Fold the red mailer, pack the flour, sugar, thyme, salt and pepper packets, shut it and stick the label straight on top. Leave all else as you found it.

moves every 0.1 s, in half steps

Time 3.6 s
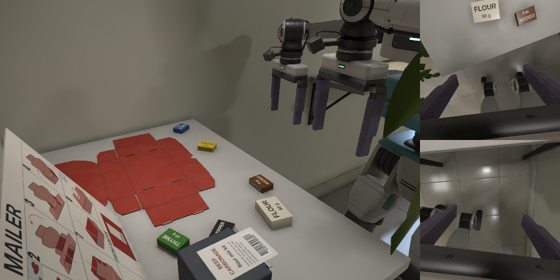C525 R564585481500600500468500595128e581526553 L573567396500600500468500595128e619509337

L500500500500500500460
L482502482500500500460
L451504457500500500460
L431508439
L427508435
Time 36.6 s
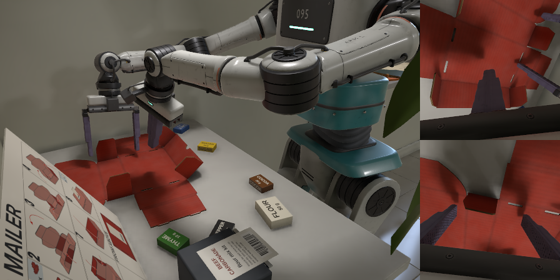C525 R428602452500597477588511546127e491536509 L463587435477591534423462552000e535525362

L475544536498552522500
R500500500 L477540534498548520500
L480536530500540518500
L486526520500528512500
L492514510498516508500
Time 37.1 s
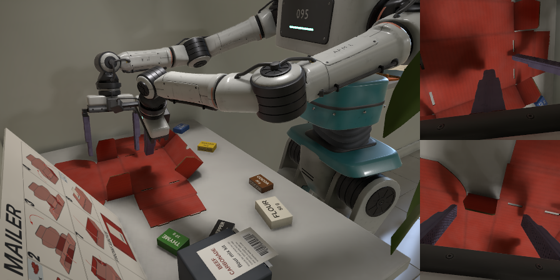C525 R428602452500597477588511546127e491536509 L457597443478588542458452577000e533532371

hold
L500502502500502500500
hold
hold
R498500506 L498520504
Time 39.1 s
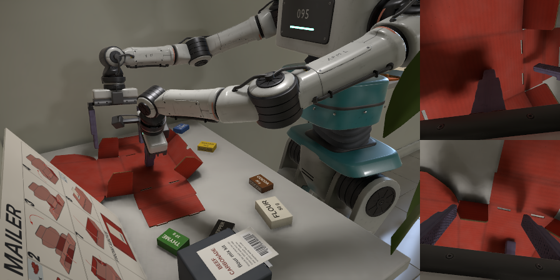C525 R431599460501598479589509545128e492537517 L456609446478587544461451578000e533537377

R526472516506498488500
R530472518508498484500
R534474515510498480500
R538482521512498476500
R540490523514498472500
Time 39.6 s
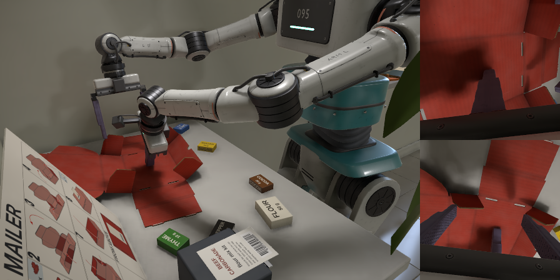C525 R438590464514598485589494546128e490533517 L456609446478587544461451578000e533537378

R542494523516498470500
R544506523514498476500
R542518523
R540530523504500490500
R538538521502500494500 L498514494498500498500
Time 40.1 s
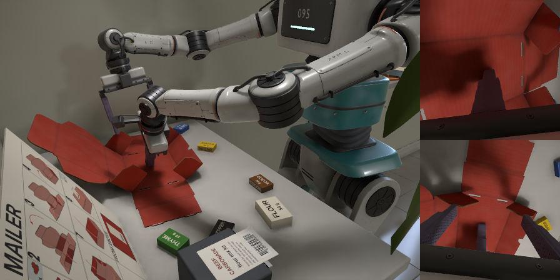C525 R446587468520597488588487547127e490532519 L456609446478587544462451578000e533537378

R536544519502500496500
R532548517502500496500
R522550514502500494500
R514548508504500492487
R504546504506500486500
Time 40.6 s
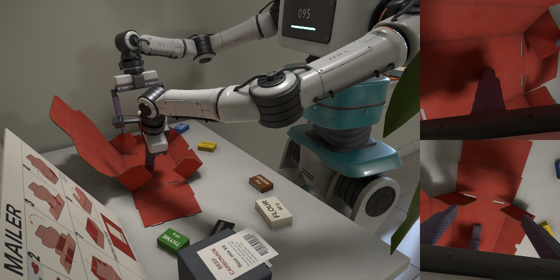C525 R450590470512598484588497547126e495538531 L456609446478587544462451578000e533537378

R498546500510500478471
R496548496512500476500
R496546494512500480482
R494552490
R492550486506500490489
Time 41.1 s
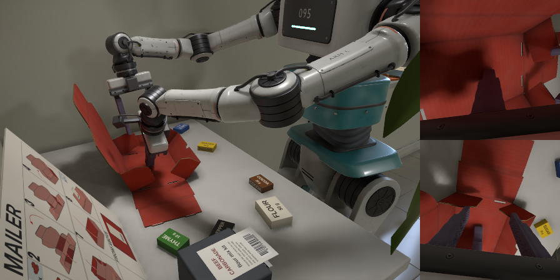C525 R448591468518598488588489547067e492536524 L456609446478587544462451578000e533537378

R492556482502502494500
R490554482500502500491 L498510494
R488558486498502504500 L502478488
R488548490496502506500 L510442478496500496500
R498524494496502504500 L515422466492500496500
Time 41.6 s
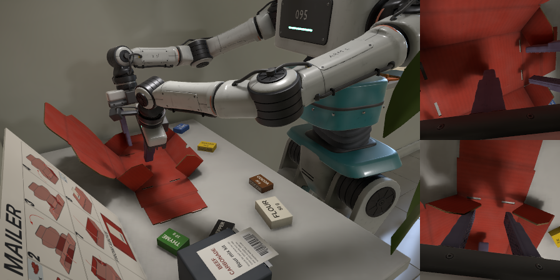C525 R445599464513598485589495546057e493539523 L457601443479588542461453579000e533534373

R502500498 L525428452490500494500
L533446436486500492500
L537462423482500490500
L541474415480500488500
L545484409480500488500
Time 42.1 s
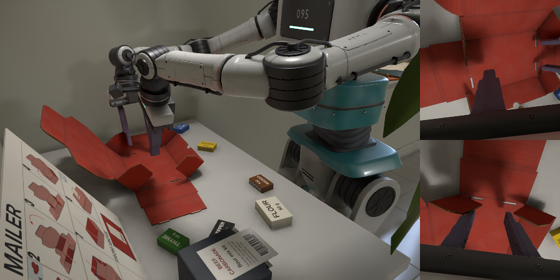C525 R446599464513598484589496546057e494540524 L466589423486595528458469585000e535523360

L547494407482500490500
L547500407482502490500
L545506407482502488500
L545512409482500490500
L543524413484500490500
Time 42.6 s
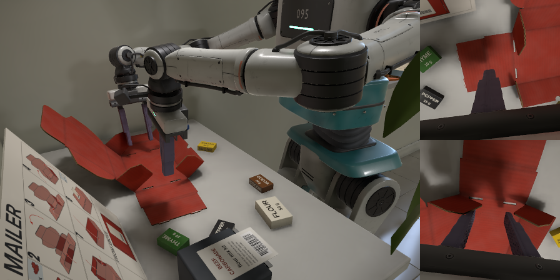C525 R446599464513598484589496546057e494540524 L479590398494599511456487589000e543519347

L541534417484500490500
L537540425486500492500
L531540438488500494500
L521530458492500496500
L510518478494500496500
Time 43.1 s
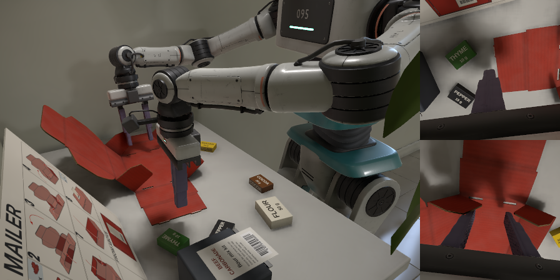C525 R446599464513598484589496546057e494540524 L487599382499600501456499590000e550520340

L504508492
hold
hold
R508518486498502502500 L507488536504500502500
R514532474496504506500 L515474572506500504500
